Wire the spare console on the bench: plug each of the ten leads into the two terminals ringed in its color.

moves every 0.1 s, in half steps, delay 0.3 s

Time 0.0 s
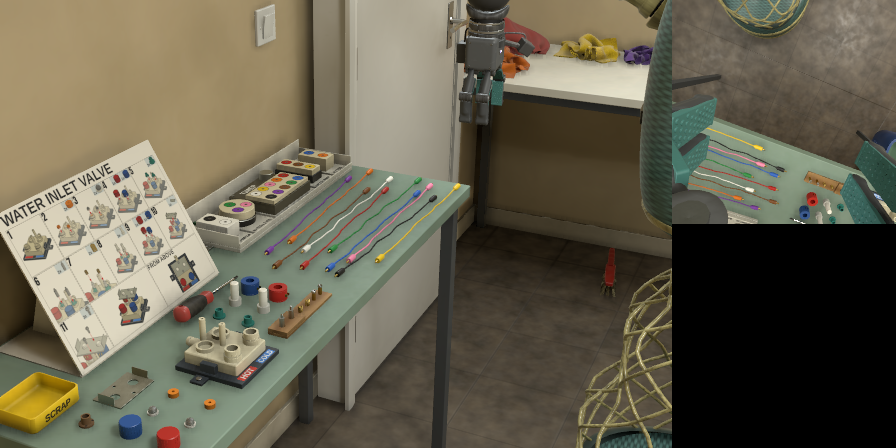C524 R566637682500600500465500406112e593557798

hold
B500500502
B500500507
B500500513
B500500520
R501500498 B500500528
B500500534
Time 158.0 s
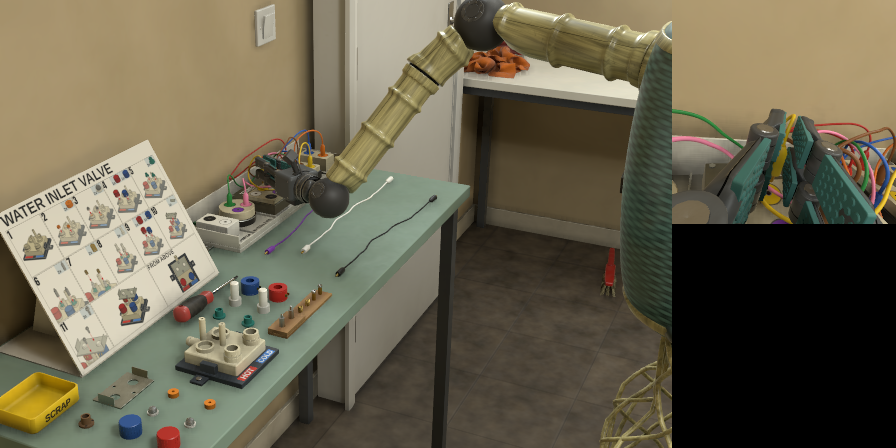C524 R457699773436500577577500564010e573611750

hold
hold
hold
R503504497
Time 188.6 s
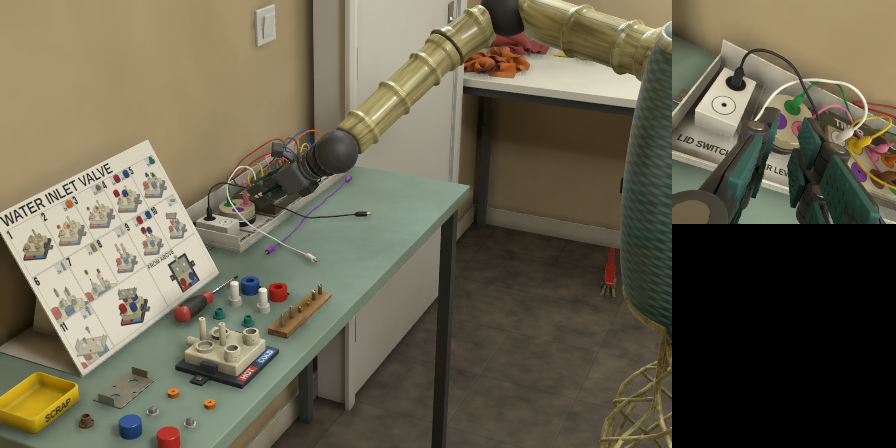C524 R460699738433560544541480589020e589604765

R580512539480478447500e543490529
R583518542478472451500e548506535
R585522543476470456500e552526540
R585526543476470458500e549532537
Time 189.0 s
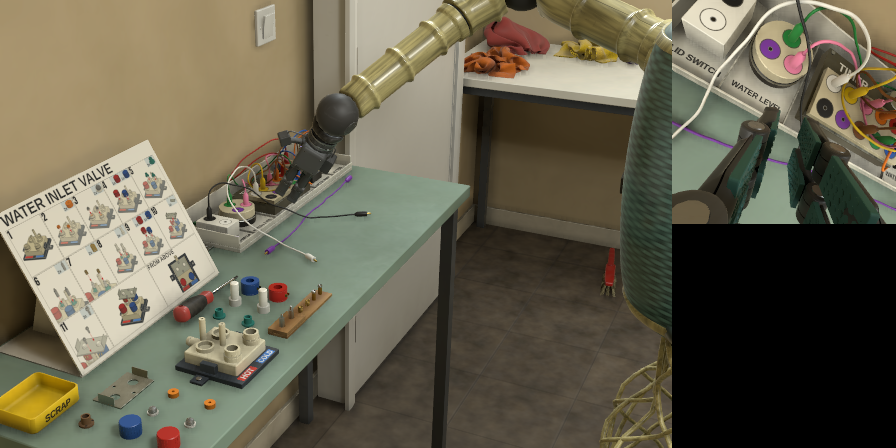C524 R475700745459586532524477594020e596593769

R580530539476472463500
R560532528480478470500
R541532518486486479500
R520522509
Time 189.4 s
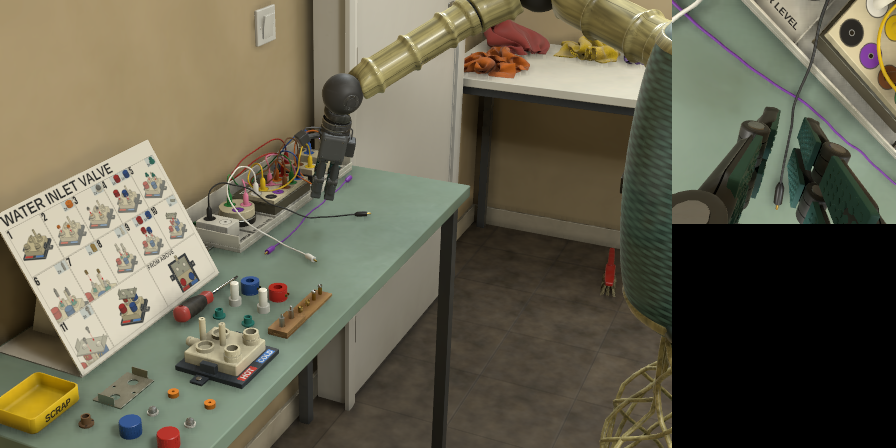C524 R493704754485598511497489599020e607597777

hold
hold
hold
R519520506501500498500
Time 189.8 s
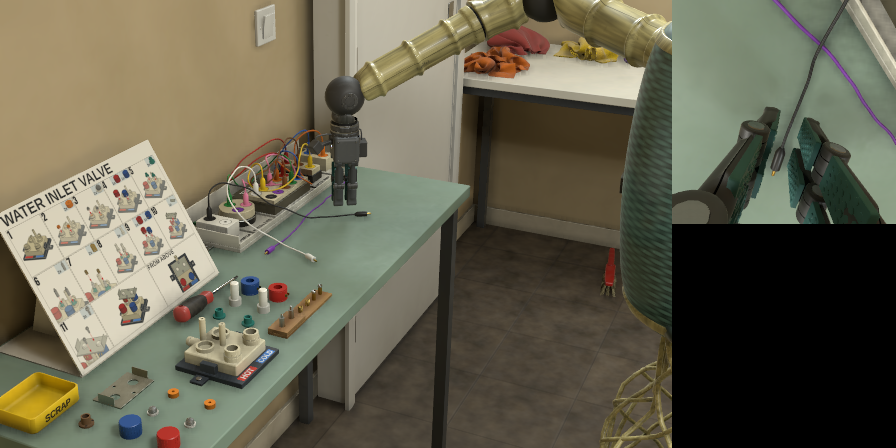C524 R502710759499600499485501599020e610602779

R534542513
R528548511
R511536504
R503520499
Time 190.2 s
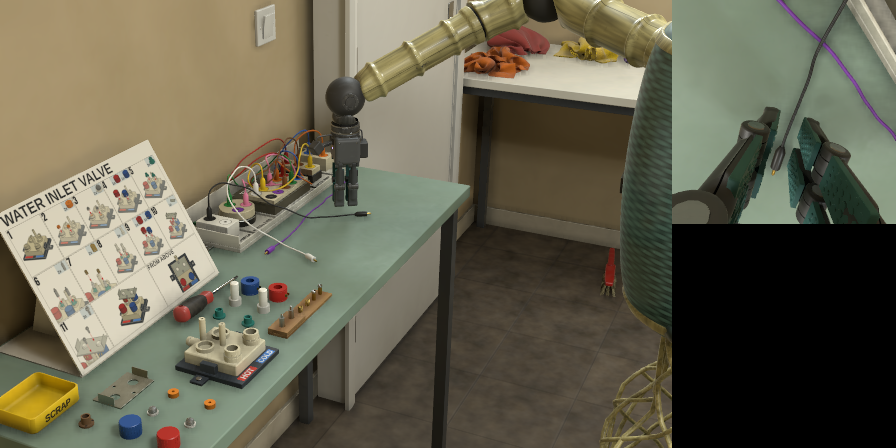C524 R502710759500600499485500599020e611603780

hold
hold
hold
R500500500501500498480
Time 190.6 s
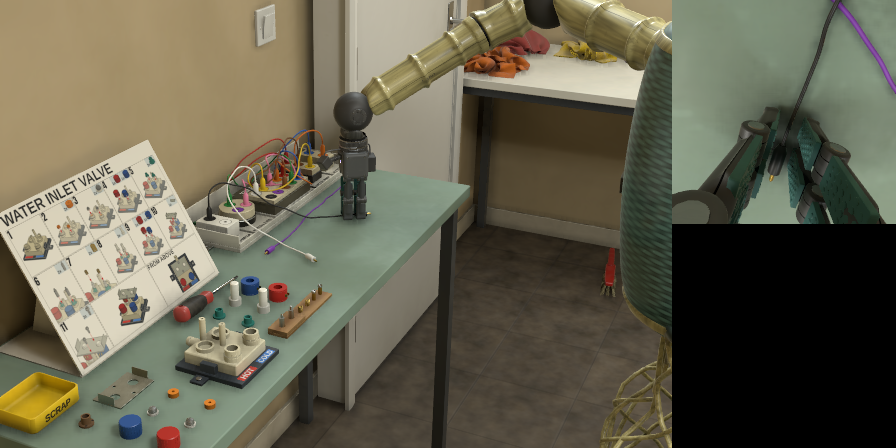C524 R507719761500600500485500599020e612606781

hold
hold
hold
R499494497
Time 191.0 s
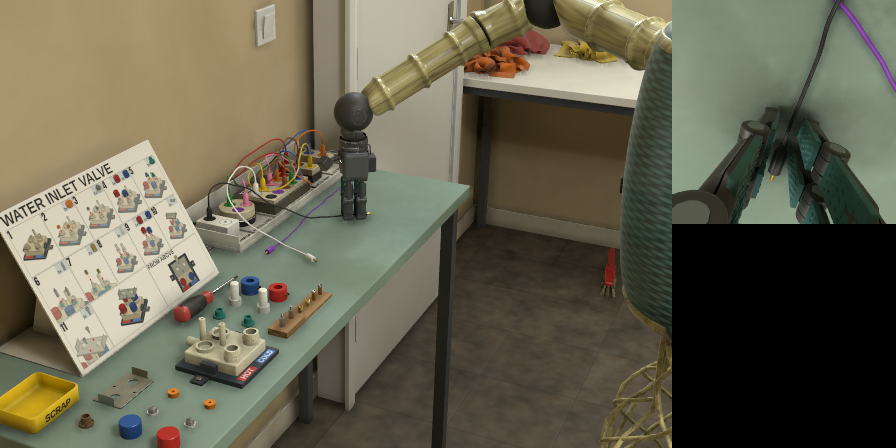C524 R507719761500600500485500599020e612606781

R496468499499500502500
R490438499501502504500
R468420502506512513500
R443420506512520521500
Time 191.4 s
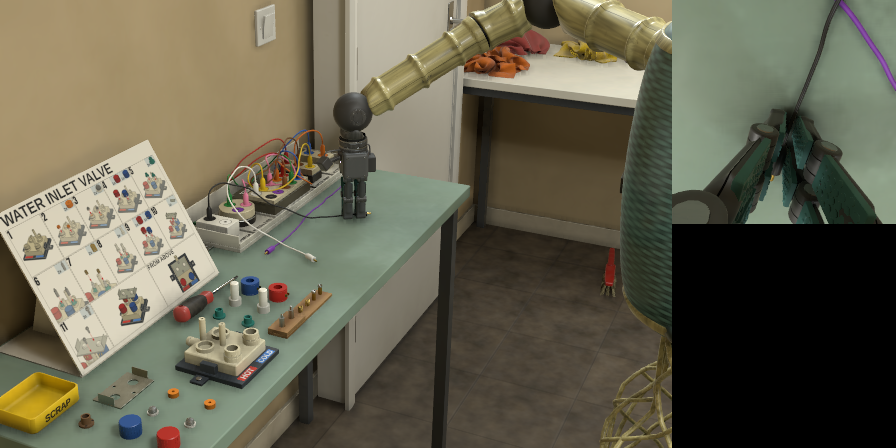C524 R507719761501600500485500599010e612606781

R418422511516526528500
R408420512518530535500
R403418512519532538500
R406418511520532540500e473462474
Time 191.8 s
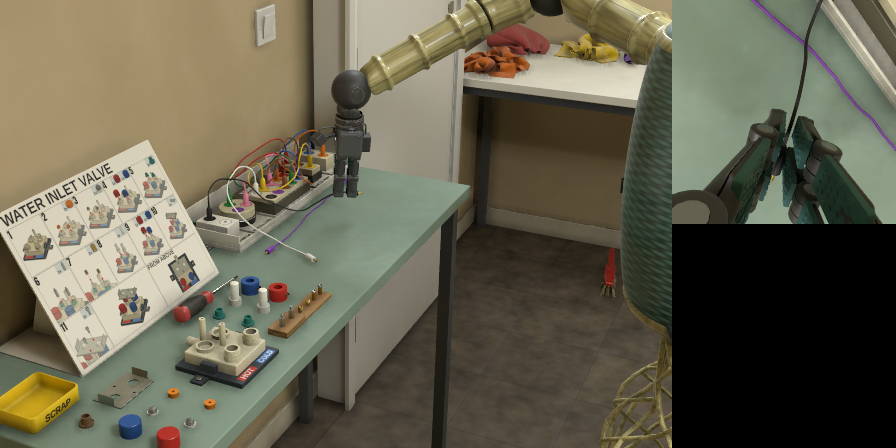C524 R501704762492600504493495600010e613598780

R411428508519530544500e476470477
R420440507520528547500e478474478
R436458504520522549500e484490486
R449476500518518552500e491508497
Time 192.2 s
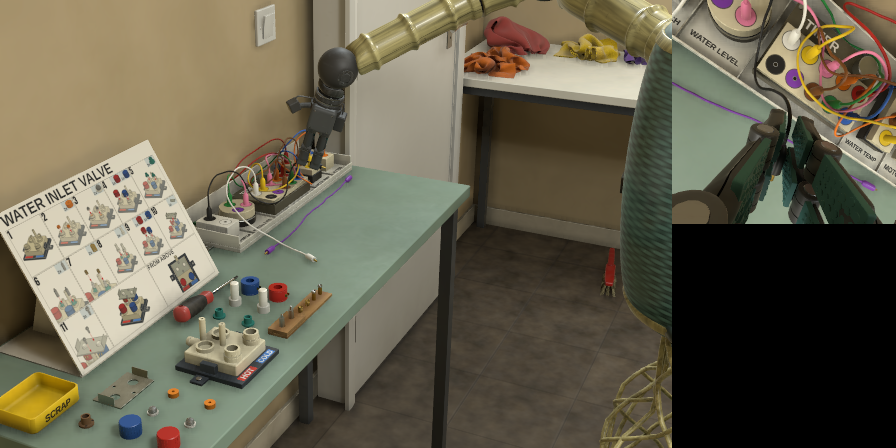C524 R481687765470593522519484597010e608589775

R465494497518512554500e492506497
R477508494518506552500e489510496
R489522490517502550500e492530504
R498532487515498549500e499564516
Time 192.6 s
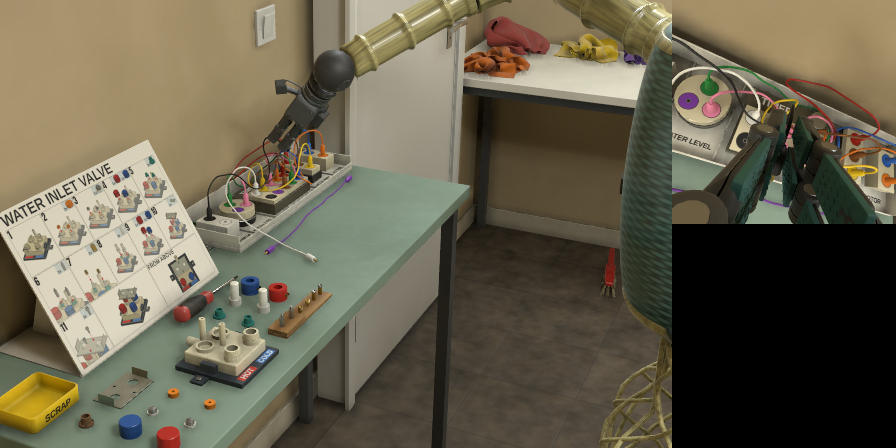C524 R467678766449577539540481590010e604587772

R504540487517496550500e508598528
R508546490518496552500e504614525
R505554491517496552500e496616513
R501564490514494547500e489616503
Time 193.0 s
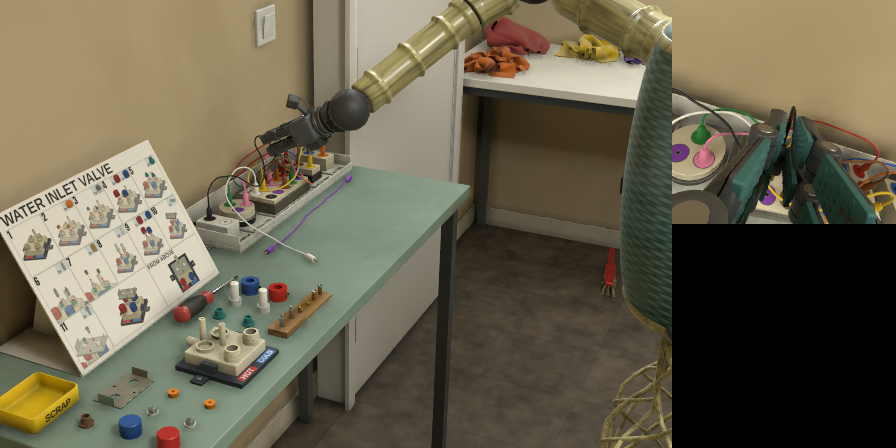C524 R463680765427548549550488586010e602593773

R500564494510494535500
R499556497504494520500
R500534500501496509500
hold
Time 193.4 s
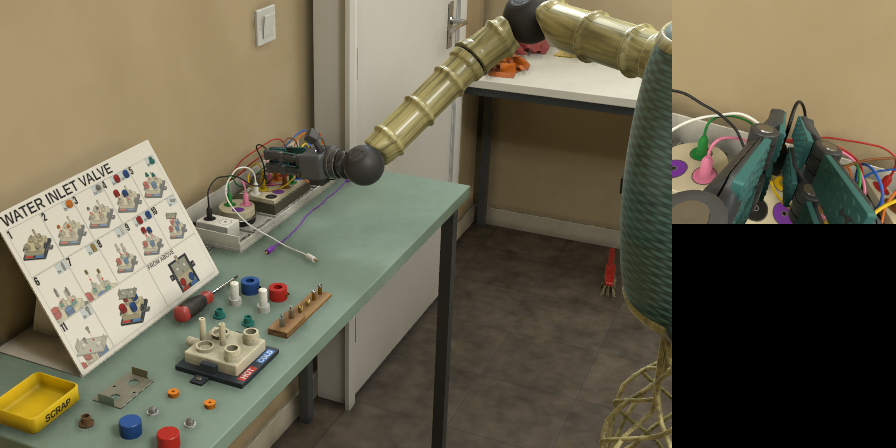C524 R463692763414510550550497586010e601616776

R501502498
hold
hold
R500504500
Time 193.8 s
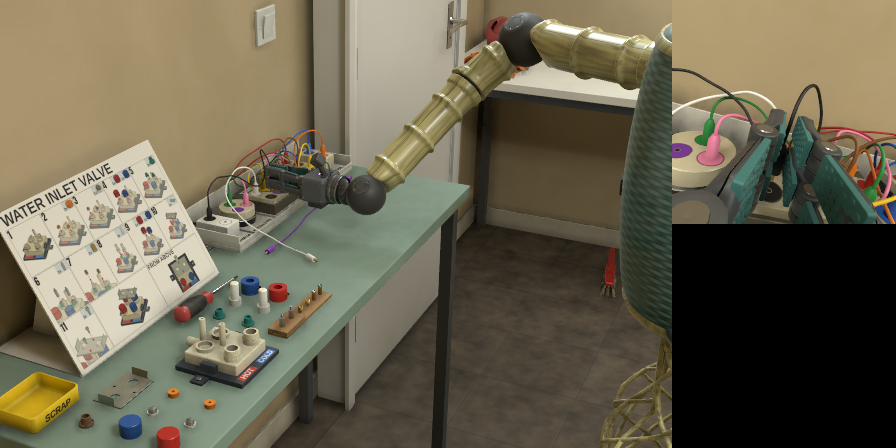C524 R463700763412500548548500588010e600625775

R502510501499502502500
R503514499
R501516498
R500516500
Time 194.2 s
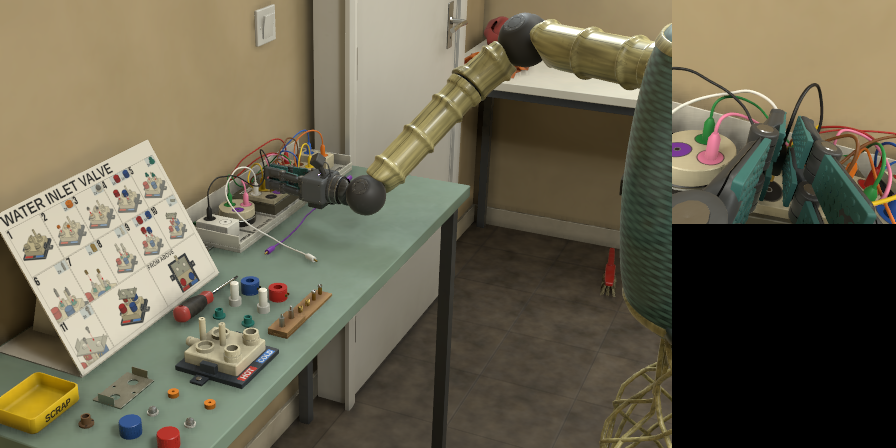C524 R463700763412500548548500588010e600625775

R500516500501500498500
R501522498499500496500
R501530498497500495500
R501530498497500495500
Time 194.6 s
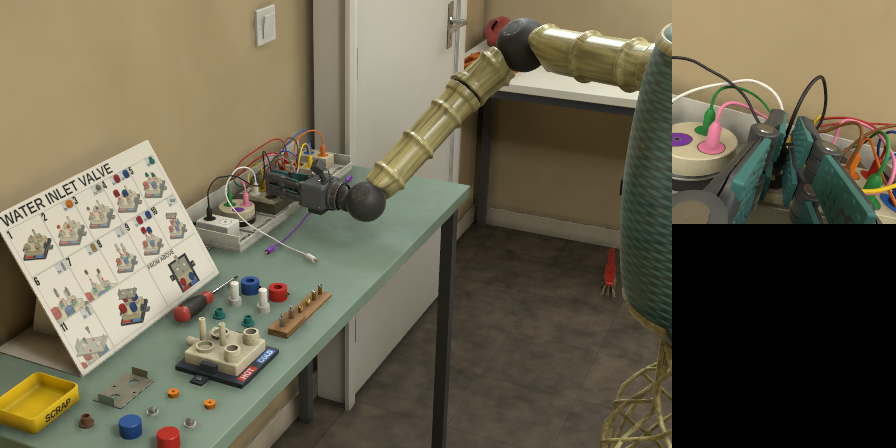C524 R463704763413500549549501587010e599628774

hold
R503518499
R501506498500500500500
R501502498
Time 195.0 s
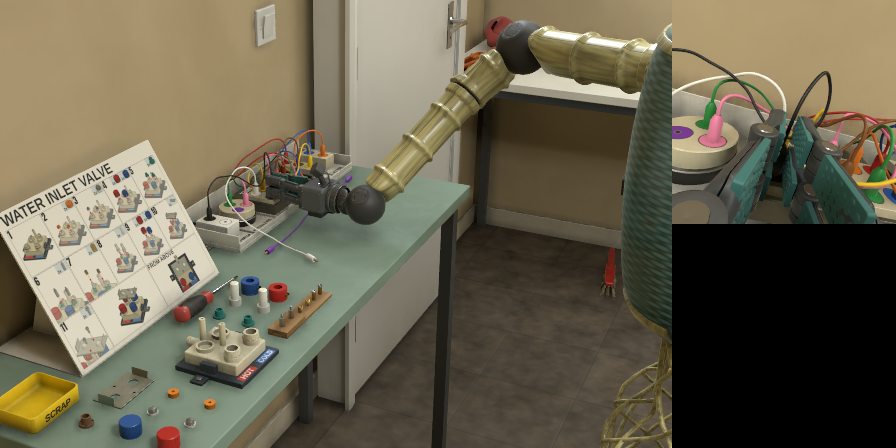C524 R463705763413500549549500587010e598630773

R501500498
hold
hold
R501500498500500500510
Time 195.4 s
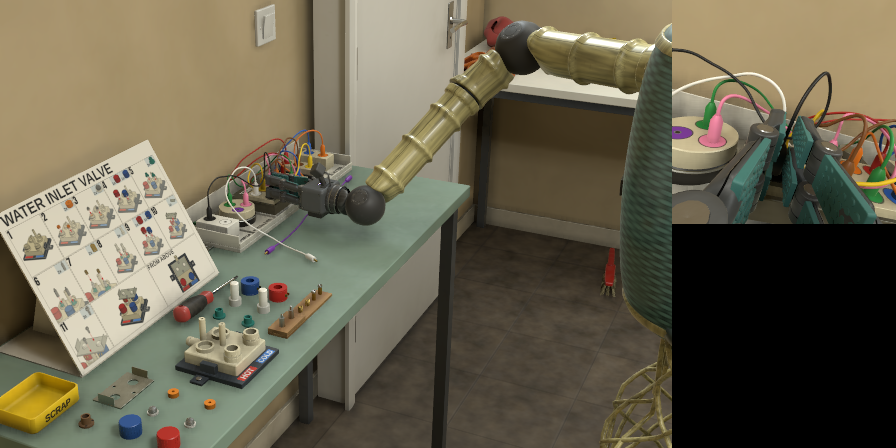C524 R463705763413500549549500587010e599630774

hold
hold
hold
hold
hold
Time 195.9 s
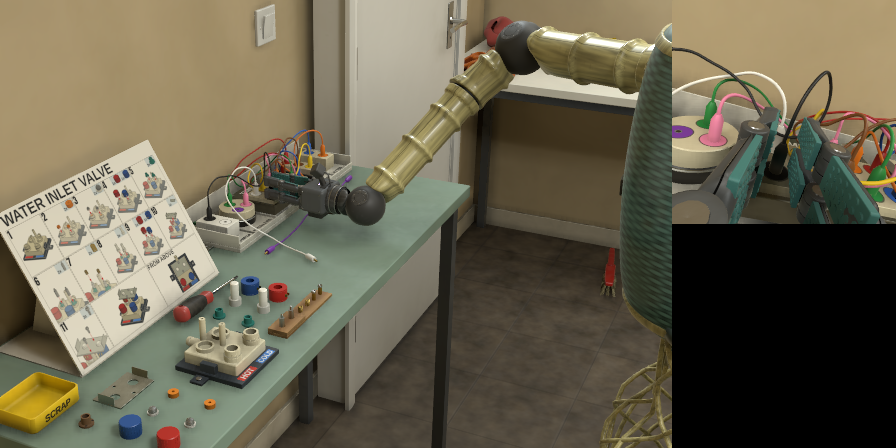C524 R463706763413500549549501587020e599630774

R525496483499500497500
R548490463496502494500
R547488452486508479500
R528488446476512463500
R512490443471514455500
